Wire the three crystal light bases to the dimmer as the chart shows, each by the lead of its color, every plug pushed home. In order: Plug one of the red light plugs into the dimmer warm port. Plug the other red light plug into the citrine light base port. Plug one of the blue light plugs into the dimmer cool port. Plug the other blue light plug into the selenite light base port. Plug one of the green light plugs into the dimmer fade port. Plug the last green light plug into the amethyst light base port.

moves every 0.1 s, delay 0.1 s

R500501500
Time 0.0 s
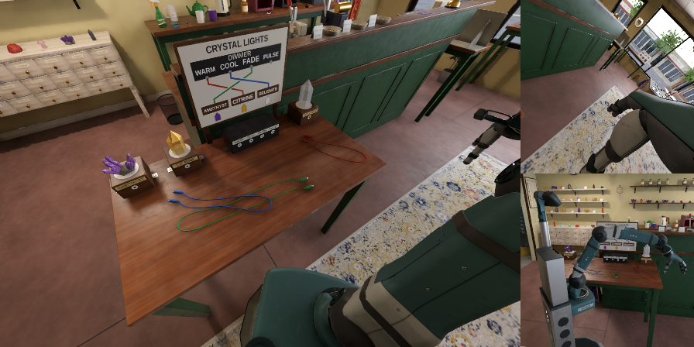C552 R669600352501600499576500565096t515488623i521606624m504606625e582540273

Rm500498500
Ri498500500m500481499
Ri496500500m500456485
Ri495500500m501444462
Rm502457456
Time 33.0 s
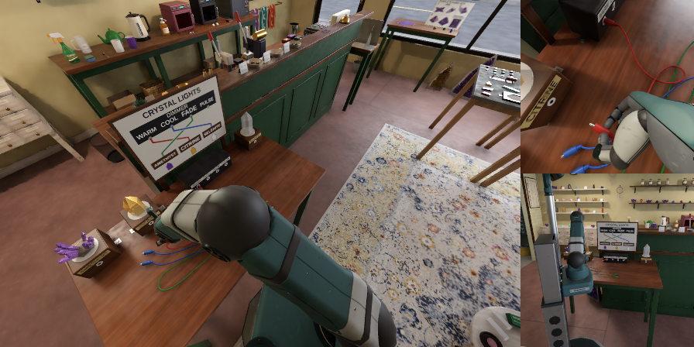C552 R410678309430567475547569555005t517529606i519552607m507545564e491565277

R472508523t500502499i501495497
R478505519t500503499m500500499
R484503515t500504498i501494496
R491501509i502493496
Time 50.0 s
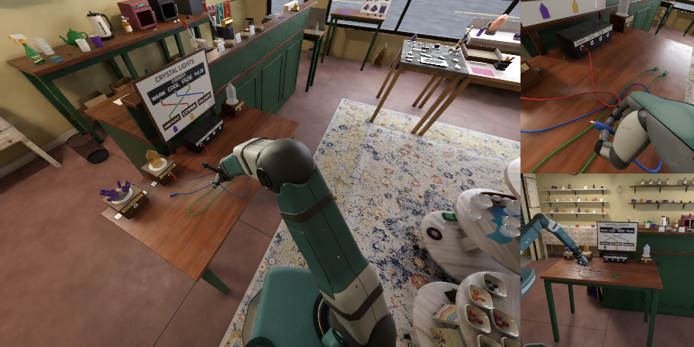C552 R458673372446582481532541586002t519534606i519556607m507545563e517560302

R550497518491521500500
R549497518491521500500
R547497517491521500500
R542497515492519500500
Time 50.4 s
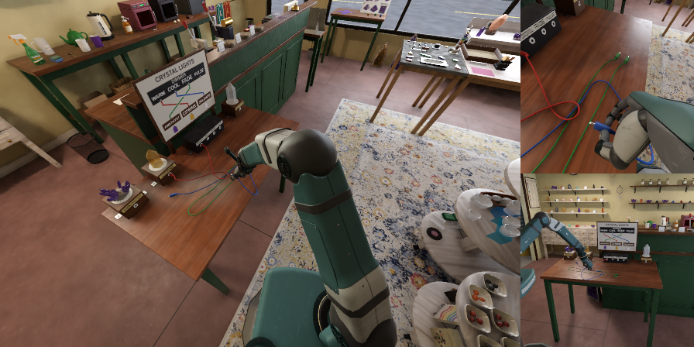C552 R479671380440579488556552564002t518534606i520556608m507545563e526559305

R535498512494516500500
R521500507497509500500t500506497i500493496
Rt500503498i500495498
Rt500502498i500496498
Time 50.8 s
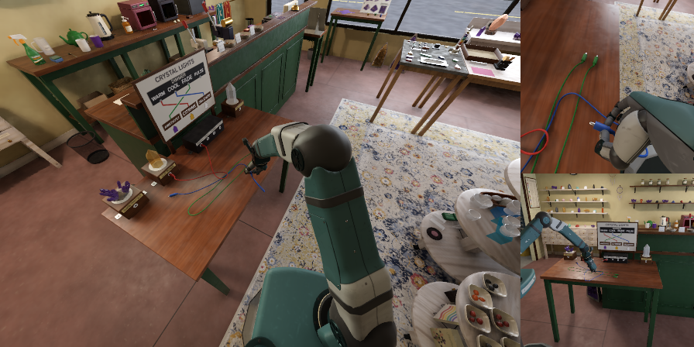C552 R490670384438578494567557548002t518534606i519556608m507545563e530558307

Rm500499501
hold
Rt500502499 B506500503
B516500509
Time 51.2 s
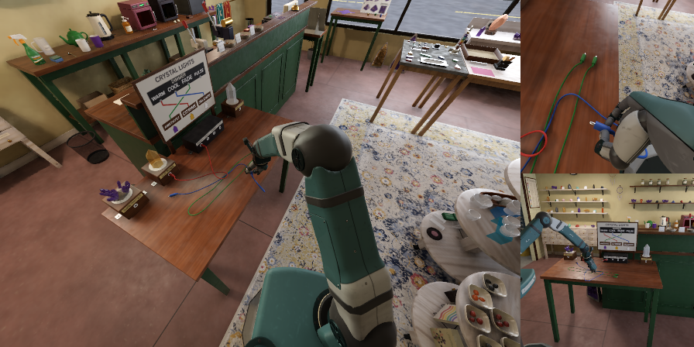C552 R491670384438578494567557549002t518534606i519556608m507545563e530558308

B528500517
B539501523
B548501528
B554502531
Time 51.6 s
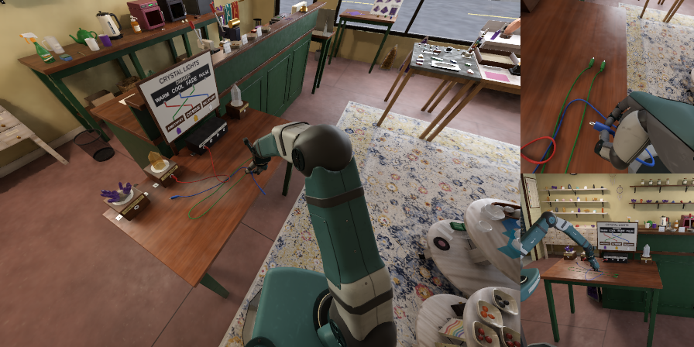C552 R491670384438578494567556549002t518534607i519556608m507544563e530558310

B560502535
R499501500 B564502536
B566502537
B564502538
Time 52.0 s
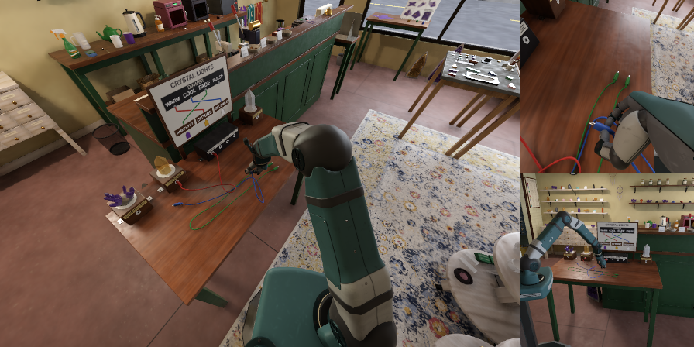C552 R490670384438578494567557549002t518534607i519556608m507544563e530558307

B561502536
B556502532
B549502528
B540501522
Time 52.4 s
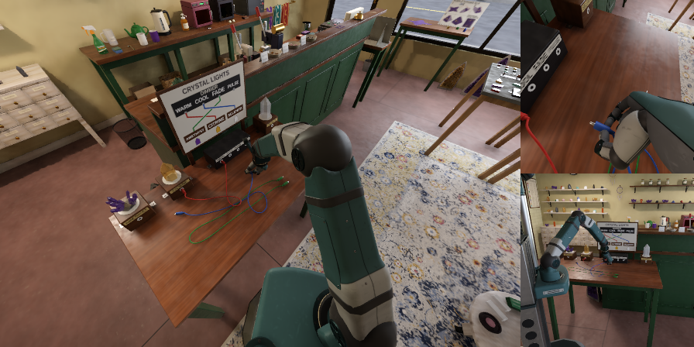C552 R490670384438578494567557549002t518534607i519556608m507544563e529558308

R500500499500500500500 B530501516
B519501510
B508500504
hold
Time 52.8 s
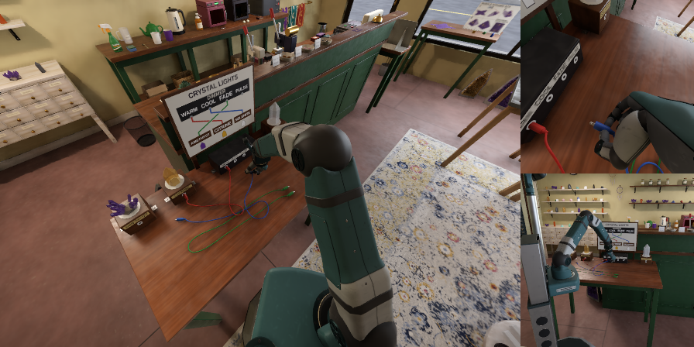C552 R490670384438578494567557548002t518534607i519556608m507544563e530558306

R501500499
hold
hold
hold
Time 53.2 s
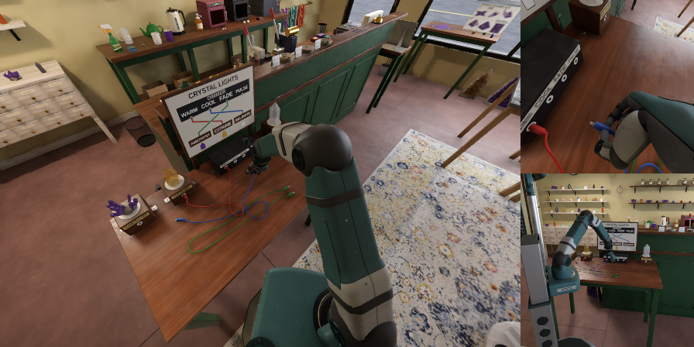C552 R491670384438578494567557549002t518534607i519556608m507544563e530558307

hold
hold
R493508510
R486515521501500501500
